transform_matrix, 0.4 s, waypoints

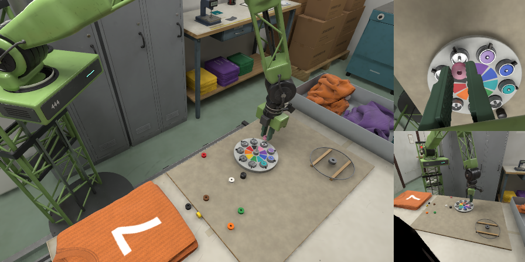R 885 166 68, 0 0 -100, 76 -65 0, 19. Base. Camera 779 -555 741, -18 71 -68, 97 24 -1
matrix: 0.648 0.762 -0.001 0.885 0.762 -0.648 -0.001 0.166 -0.001 0.000 -1.000 0.068; gripper: 0.019
base: 0.000 0.000 0.000

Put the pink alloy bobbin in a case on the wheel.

matrix: 0.649 0.761 -0.001 0.885 0.761 -0.649 0.001 0.166 0.000 -0.001 -1.000 0.043; gripper: 0.015
